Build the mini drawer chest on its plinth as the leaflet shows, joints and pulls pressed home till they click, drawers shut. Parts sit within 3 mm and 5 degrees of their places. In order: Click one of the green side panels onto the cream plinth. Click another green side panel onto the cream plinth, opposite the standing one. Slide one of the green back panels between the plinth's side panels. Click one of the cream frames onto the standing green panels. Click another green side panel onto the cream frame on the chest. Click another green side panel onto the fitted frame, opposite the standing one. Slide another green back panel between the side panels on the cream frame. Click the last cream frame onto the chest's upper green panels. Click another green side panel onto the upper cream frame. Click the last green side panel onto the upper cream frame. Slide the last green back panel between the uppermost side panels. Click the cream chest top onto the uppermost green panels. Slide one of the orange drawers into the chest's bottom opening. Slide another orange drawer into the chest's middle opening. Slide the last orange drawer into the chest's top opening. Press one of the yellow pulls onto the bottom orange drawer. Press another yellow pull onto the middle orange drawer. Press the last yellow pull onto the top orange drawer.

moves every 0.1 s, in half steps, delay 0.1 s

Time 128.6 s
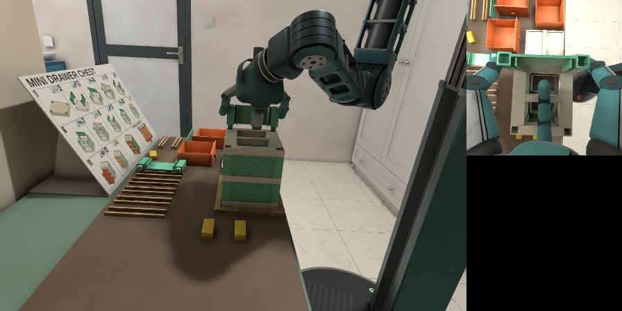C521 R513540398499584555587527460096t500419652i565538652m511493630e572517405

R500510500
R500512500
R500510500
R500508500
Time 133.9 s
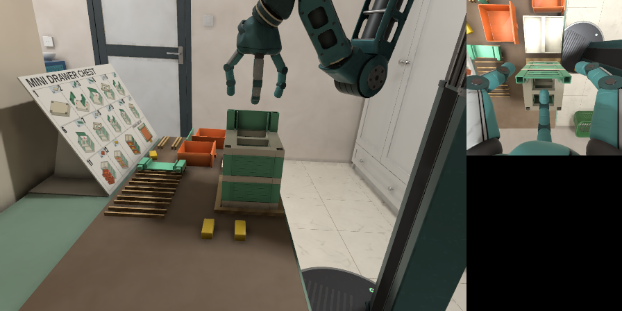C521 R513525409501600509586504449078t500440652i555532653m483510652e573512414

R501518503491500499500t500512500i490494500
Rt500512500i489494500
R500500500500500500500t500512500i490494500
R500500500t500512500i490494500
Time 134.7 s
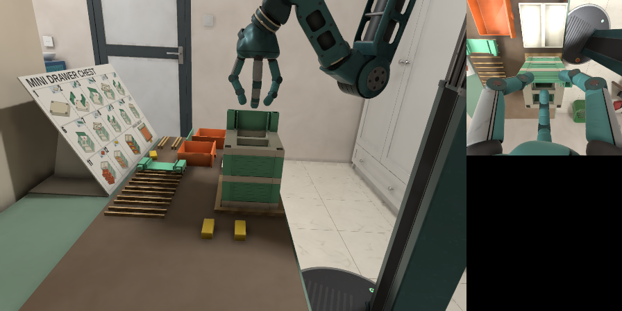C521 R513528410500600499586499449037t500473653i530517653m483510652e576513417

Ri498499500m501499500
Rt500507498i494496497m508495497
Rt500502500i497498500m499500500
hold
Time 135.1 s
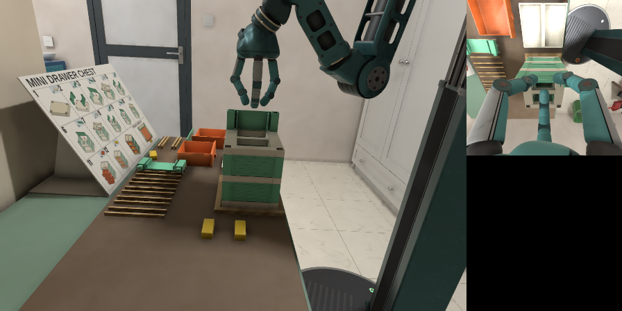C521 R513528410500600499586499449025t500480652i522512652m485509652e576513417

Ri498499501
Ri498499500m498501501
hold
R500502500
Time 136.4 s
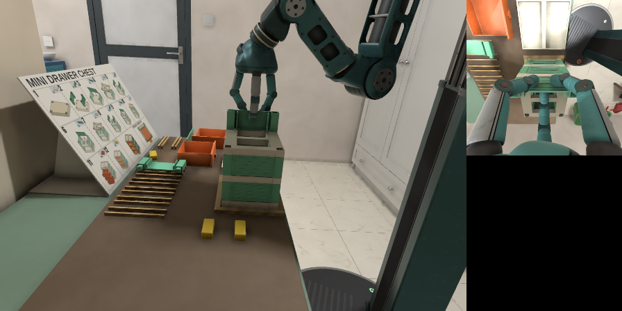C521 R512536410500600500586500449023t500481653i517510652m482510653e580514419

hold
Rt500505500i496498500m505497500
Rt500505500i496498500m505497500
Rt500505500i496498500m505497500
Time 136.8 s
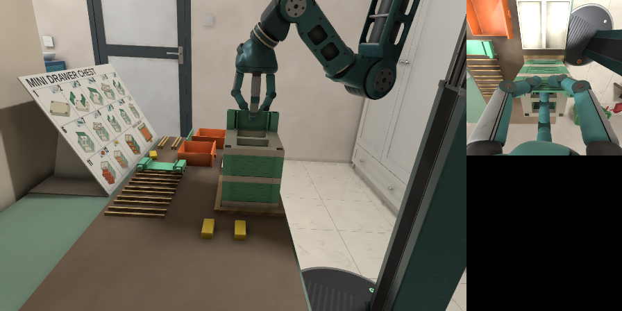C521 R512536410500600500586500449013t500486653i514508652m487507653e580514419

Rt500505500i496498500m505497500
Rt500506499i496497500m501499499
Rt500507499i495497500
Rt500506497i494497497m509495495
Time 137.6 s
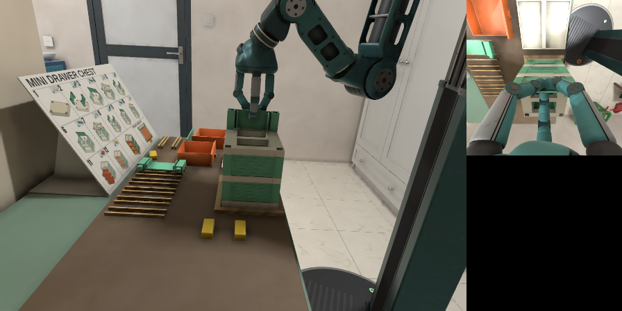C521 R512536410500600500586500449000t500494651i506503650m490506653e580514419

Ri474485477
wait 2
R499504502498500499500
R498510503495500497500
R499516502
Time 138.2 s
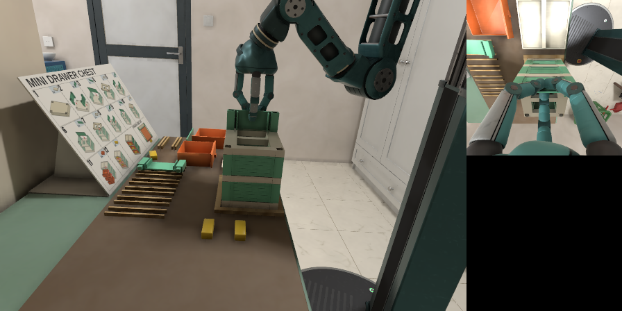C521 R512536410500600499586499449000t500494651i506503650m490506653e580514419

R500520500
R500520500
R500518500
R500510500
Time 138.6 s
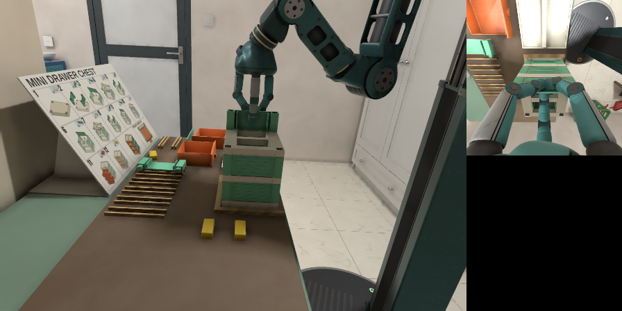C521 R512537410500600497586499449000t500494651i506503650m490506652e581514419

R500502500
R500496500
R500490500
hold
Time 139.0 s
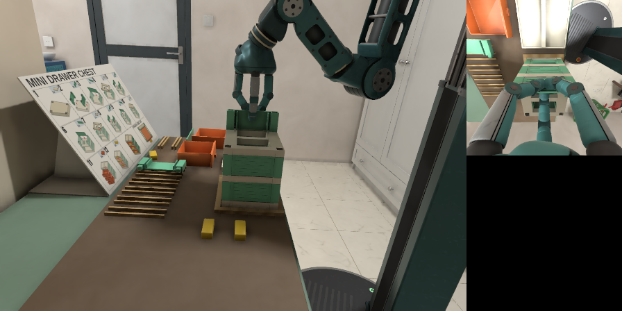C521 R512536410501600497586498449000t500494651i506503650m490506653e580514419

hold
hold
hold
R499496502
R499498502
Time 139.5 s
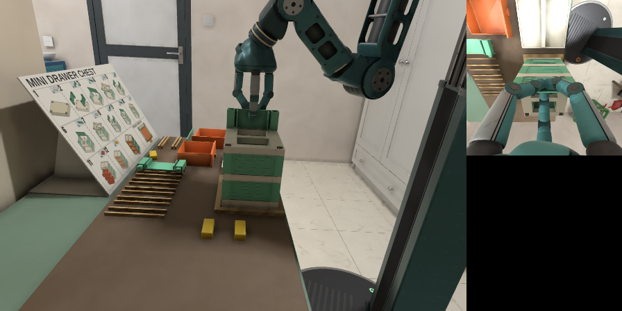C521 R512536410501600497586498449000t500494651i506503650m490506653e579514419

R502504501
R502506501
hold
hold
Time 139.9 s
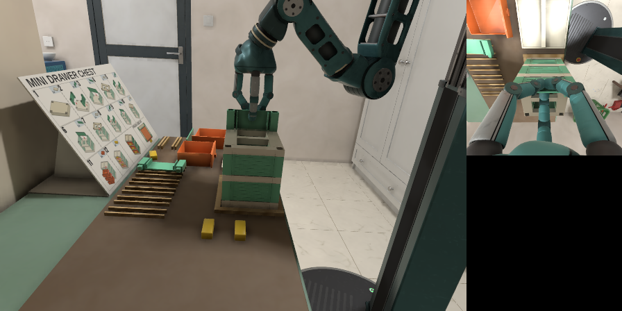C521 R512536410501600497586498449000t500494651i506503650m490506653e580514419

Rt500522485
Rt500514490i482490485m525486481
Rt500499498i498499497m507496494
Rt500488501i510506502m494503499
Rt500486502i512507503m493504500
Rt500487502i512507503m493504500
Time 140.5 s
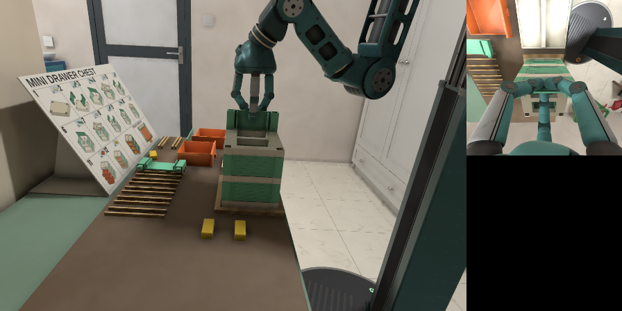C521 R512536410501600497586498449005t500490651i508504650m488507652e580514419

Rt500496501i505503502
Ri501501500m499501500
hold
hold
R500478500t500497500i502501500m498501501
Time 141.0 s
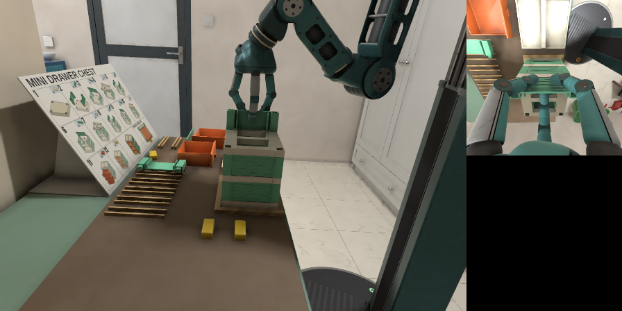C521 R512536410501600497586498449024t500480653i518510653m482510652e580514419

R495456501498504499500t500492500i507504500m493504501
R466452511495516497500t500487500i512507500m488507500
R434464522492530493500t500484500i515508500m485508500
R405480533487544490500t500483500i516509500m484509500
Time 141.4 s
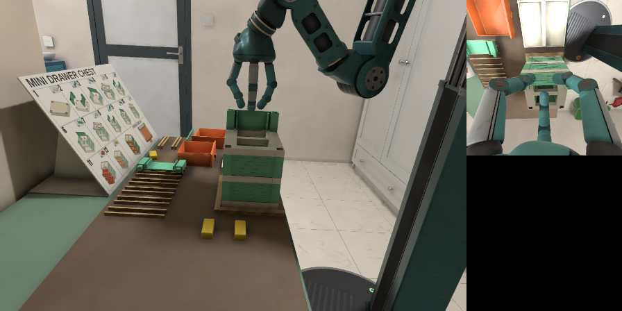C521 R510529411502600496583496445039t500472653i524514652m476514653e573513417

R389494540484554488500t500483500i516509500m484509500
R386502543481560489500t500483500i516509500m484509500
R388508542481564489500t500483500i516509500m484509500
R397516538483562490500t500483500i516509500m484509500
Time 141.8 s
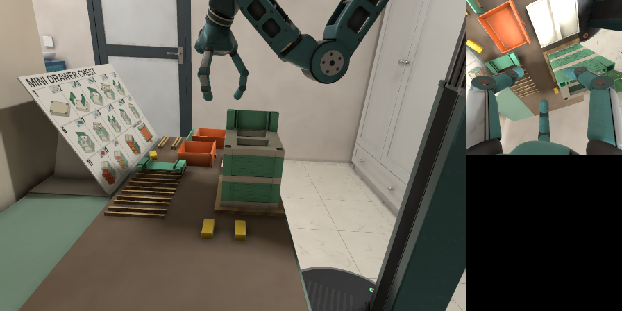C521 R488527419506598482557482420083t500450653i543525653m457525653e549504419

R407526534484556491500t500482499i516509499m484509499
R419538529488550493500t500485499i516509499m484509499
R428546525489544496500t500485500i515509500m485509500
R437548522490536497500t500491501m490506500
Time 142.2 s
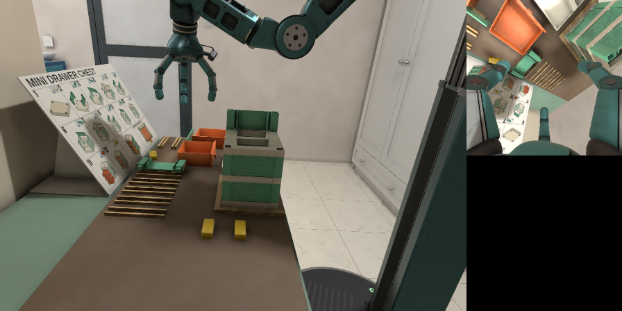C521 R468532426503595469518469407129t500427653i563536653m437536653e532493424

R449548517492528498500t500494500
R464540511495518497500t500496499
R477528508498510499500t500498499
R486514504499506502500
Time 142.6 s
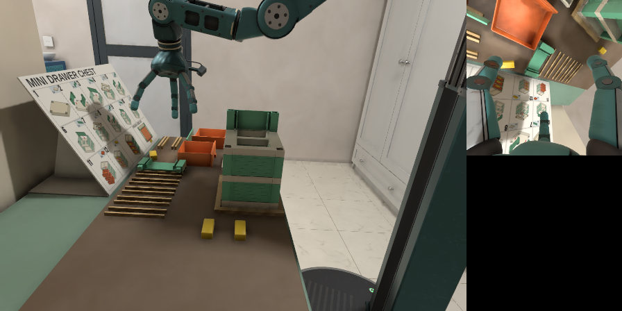C521 R457542430500593462497462407148t500416653i573542653m427542653e523482429

R496506500
hold
hold
R500504500
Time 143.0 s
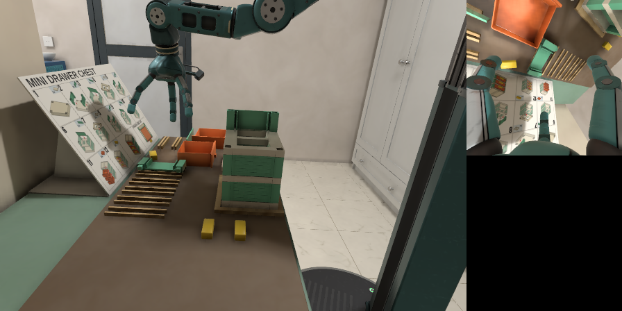C521 R455543431498592462495462408148t500416652i573542653m427542653e521481429

R500516500e501516498
R500530500e501534498
R500544500e500544500
R500554500e498544499
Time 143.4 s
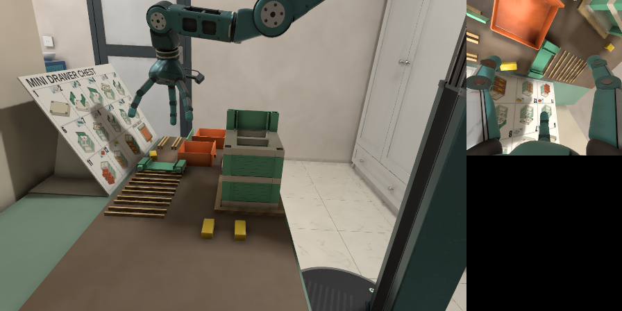C521 R456546431498592462495462408148t500416652i573542653m427542653e521484429

R500552500e500542500
R500544500e500540500
R500540500e500540500
R500540500e500542500
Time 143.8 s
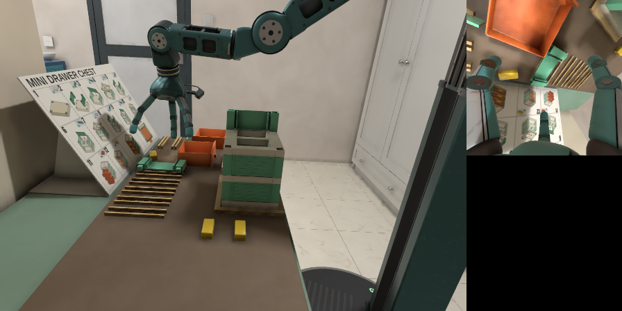C521 R455557431498592462495462408148t500416652i573542653m427542653e521493429

R500540500e500544500
R500540500e500544500
R500532500e501544498
R500516500e500530500
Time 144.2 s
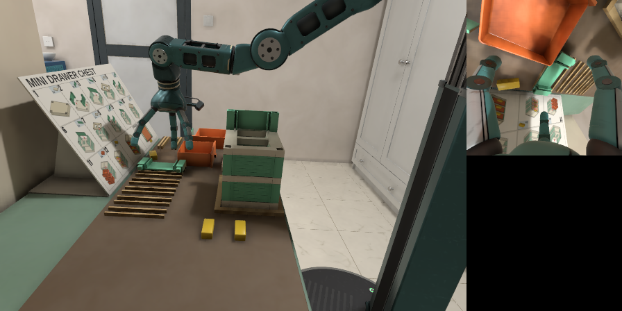C521 R455566431498592462495462408148t500416652i573542653m427542653e521502429

R500504500
hold
hold
hold
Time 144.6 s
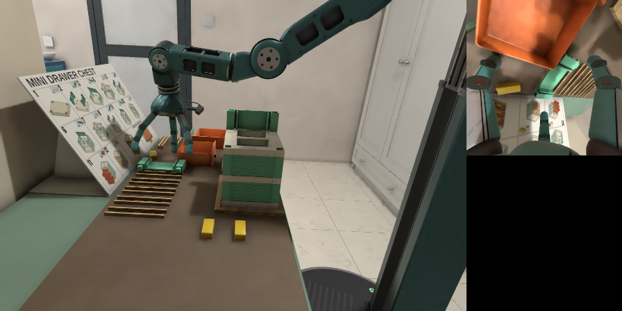C521 R455568431498592462495462408148t500416652i573542653m427542653e521506429

Rt500502500i501501499m499500499
Rt500507501
Rt500525506
Rt500525506
Rt500525504
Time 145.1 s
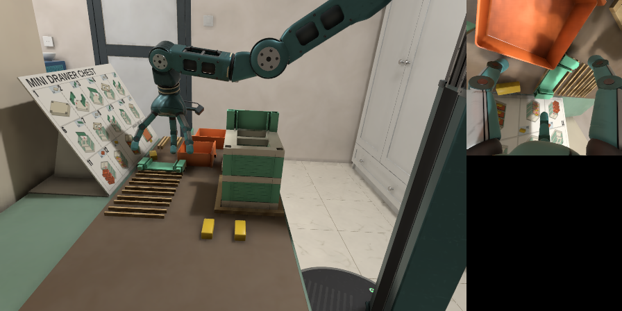C521 R455568431498592462495462408142t500432656i574543652m426543652e521506429

Rt500525501
Rt500525499
Rt500525497
Rt500526494
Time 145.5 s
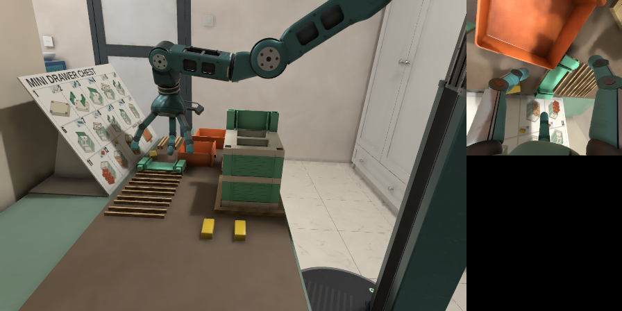C521 R455568431498592462495462408121t500465658i574543652m426543652e521506429

Rt500525491
Rt500525488
Rt500524485
Rt500505500
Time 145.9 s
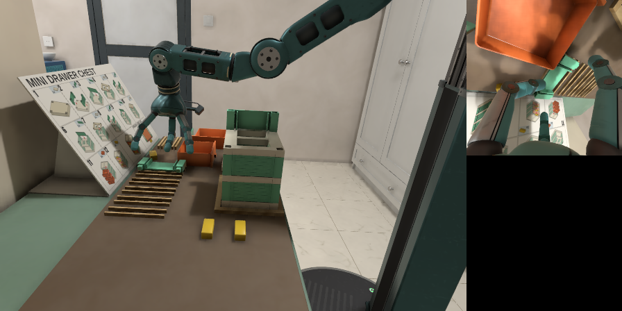C521 R455568431498592462495462408099t500498646i574543652m426543652e521506429

Rt500513491
hold
hold
hold
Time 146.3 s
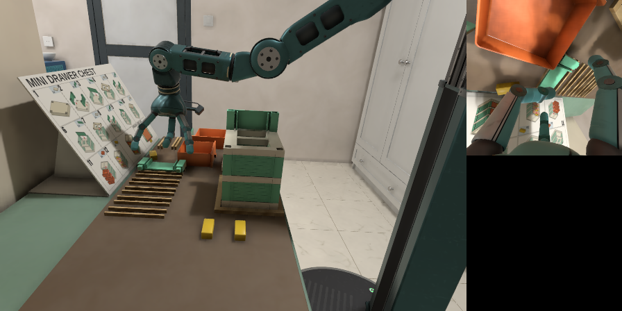C521 R455568431498592462495462408106t500512637i574543652m426543652e521506429

hold
hold
Rt500499500
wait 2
R500516500
R500530500
R500536500
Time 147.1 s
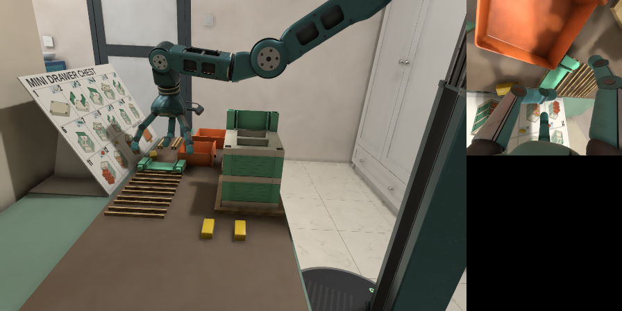C521 R455570431498592462495462408107t500514635i574543652m426543652e521506429

R500534500
R500530500
R498524499
R498514499
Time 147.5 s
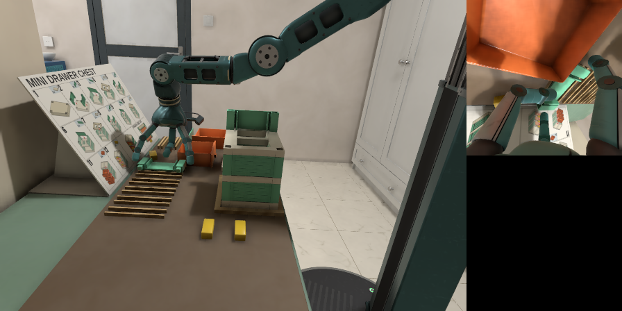C521 R456577431498592462495462408107t500514635i574543652m426543652e520504429

hold
hold
R502500501
hold
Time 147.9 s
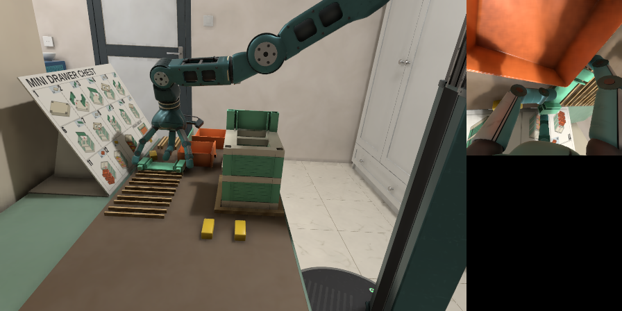C521 R455579431498592462495462408107t500514635i574543652m426543652e519503429

hold
Ri497498500m504498500
Ri496498500m505497501
Ri496497500m506497501
Ri494497501m506496501
Ri494496501m506497501
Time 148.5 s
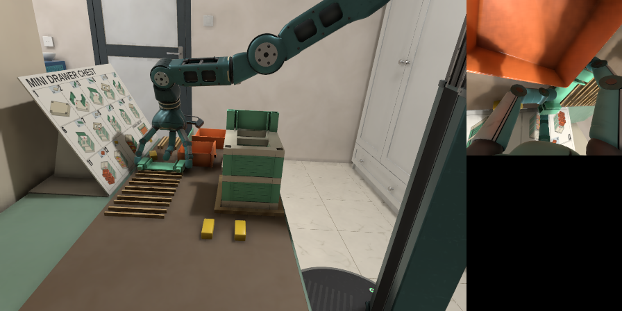C521 R455579431498592462495462408099t500514635i569540652m432539653e520504429

Ri494496500m506497500
Ri493496501m506497500
Ri491495501
Ri488493502
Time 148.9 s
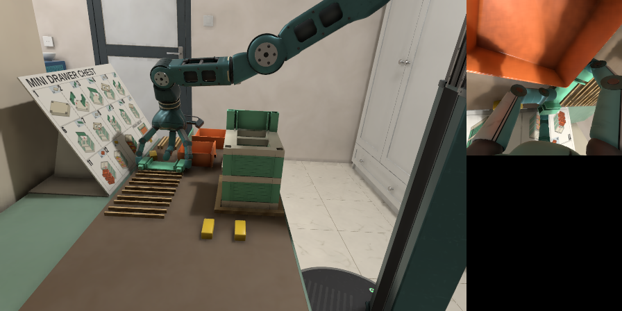C521 R455579431498592462495462408095t500514635i567538652m434538652e520504429

Ri487493502m506496501
Ri489494502m508495502
Ri491495502m510494502
R500498500
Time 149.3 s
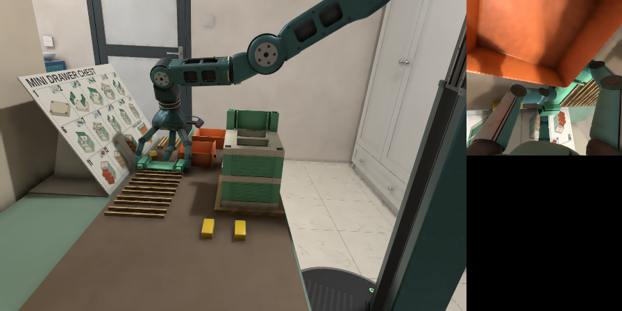C521 R455579431498592462495462408094t500514635i564537652m432539651e520504429

R500488500
R500478500
R500472500
R500472500
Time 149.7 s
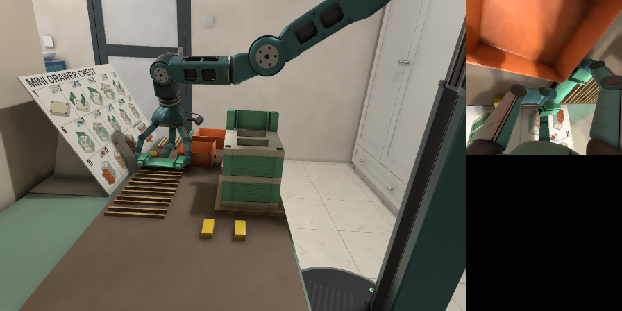C521 R455576431498592462495462408094t500514635i565537652m433539651e520505429

R500482500
hold
hold
hold
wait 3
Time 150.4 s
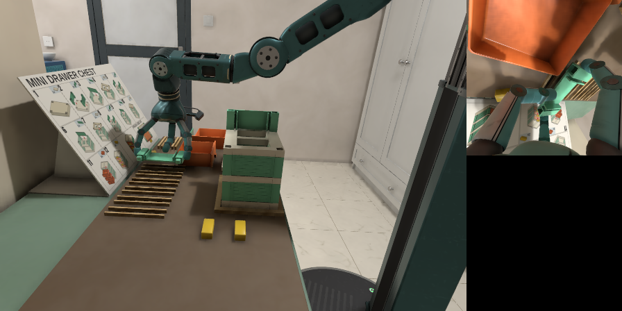C521 R455573431498592462495462408094t500514635i565537652m433539651e521505429

R500482500497506501500
R501466498494514503500
R501460494484528507500
R502462488475542511500
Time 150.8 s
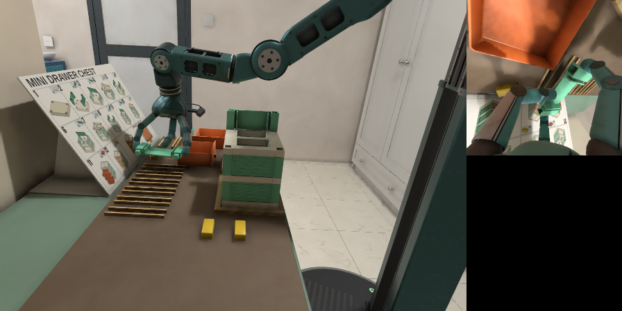C521 R455568430493591459489459410094t500514635i565537652m433539651e522507429

R504460484470552513500
R506460478463556513500
R505462468459558511500
R505464464457558510500
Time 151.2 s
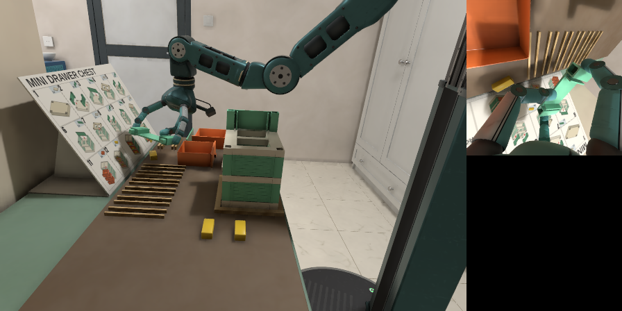C521 R455559426466578447463437432094t500514635i565537652m433539651e530515432

R503466458457556507500
R503470455452556503500
R504472454451554497500
R505474452449552492500
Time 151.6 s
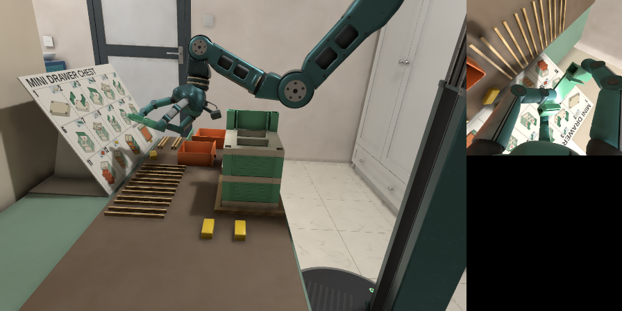C521 R455552417440558445446420475094t500514635i565537652m433539651e540524431

R506474453448550486500
R510476455447546484500
R513476457446542478500
R518476457444540473500
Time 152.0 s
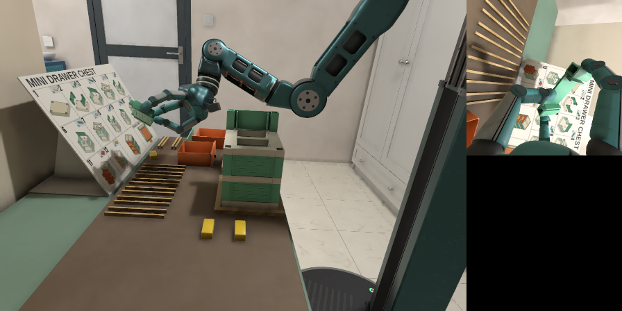C521 R456546408427546450438424520094t500514635i565537652m433539651e548529429

R521472459444536468500
R526470459444530465500
R532464461443524463500
R536460461444520461500
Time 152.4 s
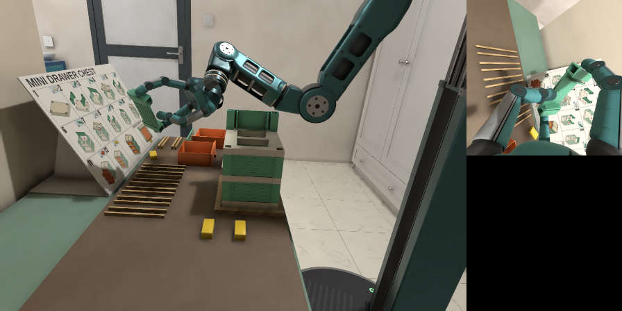C521 R461540398424543452436461566094t500514635i565537652m433539651e554531427

R542454462444514457500
R546448464443508454500
R554446466446502453500
R560448468450498451500
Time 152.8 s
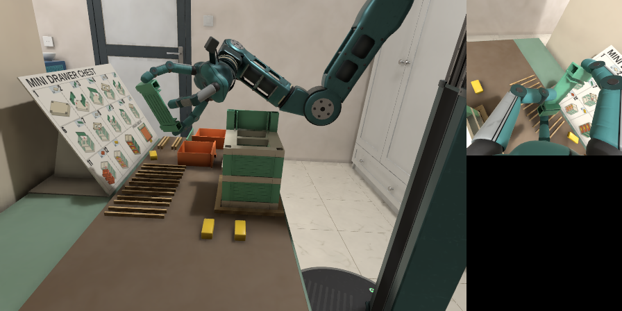C521 R469531390431544443438505579094t500514635i565537652m433539651e557533427

R567452472454494448500
R570458474457490446500
R577470475462488441500
R580482477469486438500
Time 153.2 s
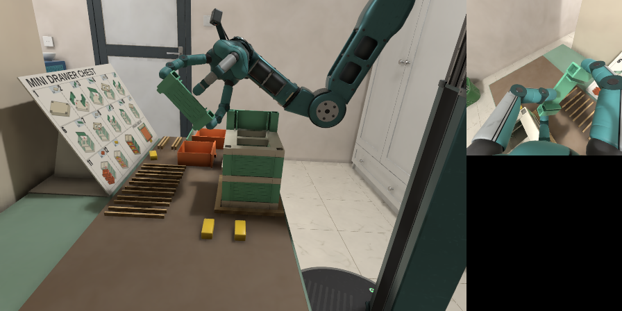C521 R485520382453544424450558564094t500514635i565537652m433539651e560534427

R580496477475486435500
R579510479479486432500
R574520480482488434500
R565526484487490442500
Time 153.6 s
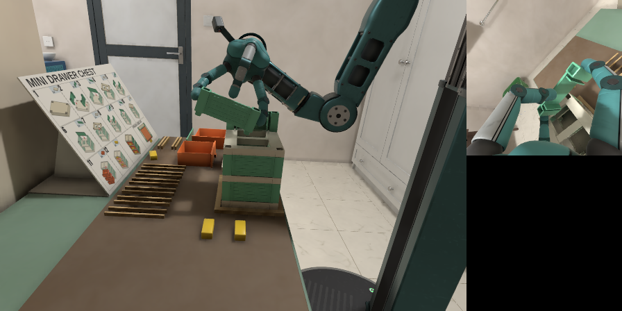C521 R503520377483544412480586547094t500514635i565537652m433539651e567536425

R544532488493494459500
R525534493497496477500
R509522496499498490500
R503508499
